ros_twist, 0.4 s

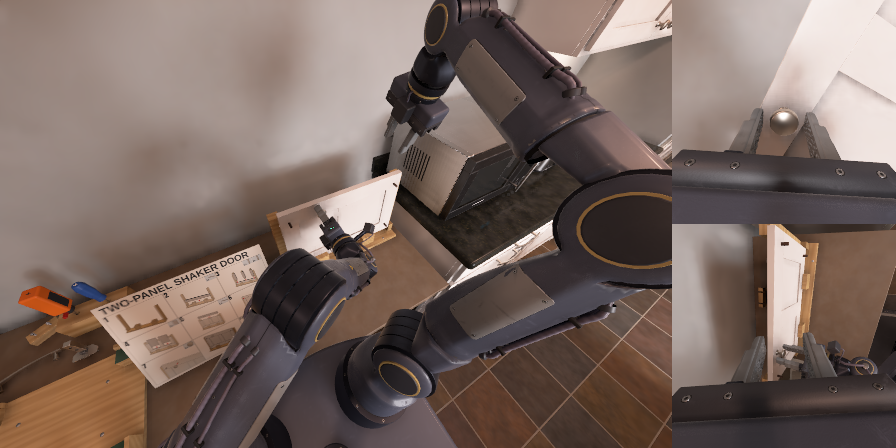R 398 -394 1338, 36 -5 -93, -93 -13 -35, 42. L 487 -233 1092, 100 -1 0, -1 -37 -93, 46. Base. Head -29 49. Camera 40 -40 1598, 58 -31 -75, -48 -88 0

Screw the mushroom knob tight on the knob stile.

right_twist: {linear: {x: 0.000, y: 0.000, z: 0.000}, angular: {x: 0.00, y: 0.00, z: 0.00}}
right_gripper: {position: 0.042}
left_twist: {linear: {x: -0.023, y: 0.000, z: 0.000}, angular: {x: -0.02, y: 0.00, z: 0.00}}
left_gripper: {position: 0.046}
cmd_vel: {linear: {x: 0.000, y: 0.000}, angular: {z: 0.000}}
head: {pan: 0.00, tilt: 0.00}
